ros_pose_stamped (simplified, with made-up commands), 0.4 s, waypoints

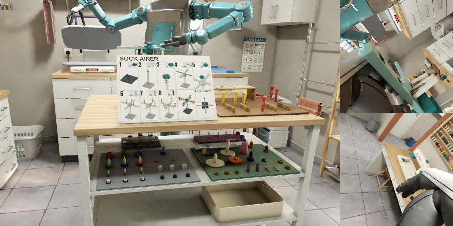R 389 -552 1311, 0 0 -100, 100 0 0, 96, tips 15 -12 123, 21 106 124, 4 106 125. L 363 197 1184, 84 -50 -21, 50 86 -4, 6, tips 15 -33 124, 15 -63 125, 7 -45 62. Base. Camera 1560 1115 1208, -78 -56 -27, -59 81 2
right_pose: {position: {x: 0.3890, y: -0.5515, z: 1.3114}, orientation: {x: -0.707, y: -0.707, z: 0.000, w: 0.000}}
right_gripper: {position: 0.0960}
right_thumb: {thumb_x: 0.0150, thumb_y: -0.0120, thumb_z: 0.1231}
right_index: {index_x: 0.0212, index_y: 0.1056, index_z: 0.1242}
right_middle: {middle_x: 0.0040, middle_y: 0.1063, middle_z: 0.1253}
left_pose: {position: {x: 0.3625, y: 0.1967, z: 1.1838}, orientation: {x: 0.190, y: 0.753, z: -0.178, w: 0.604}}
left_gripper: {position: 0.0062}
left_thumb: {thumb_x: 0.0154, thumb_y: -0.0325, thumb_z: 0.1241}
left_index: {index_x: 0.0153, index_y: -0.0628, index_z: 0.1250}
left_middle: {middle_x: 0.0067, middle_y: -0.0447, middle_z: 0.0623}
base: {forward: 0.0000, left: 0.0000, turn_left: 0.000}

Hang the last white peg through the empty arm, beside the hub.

left_pose: {position: {x: 0.3616, y: 0.1968, z: 1.1820}, orientation: {x: 0.191, y: 0.754, z: -0.178, w: 0.603}}
left_gripper: {position: 0.0000}
left_thumb: {thumb_x: 0.0145, thumb_y: -0.0325, thumb_z: 0.1241}
left_index: {index_x: 0.0154, index_y: -0.0618, index_z: 0.1250}
left_middle: {middle_x: 0.0067, middle_y: -0.0442, middle_z: 0.0631}
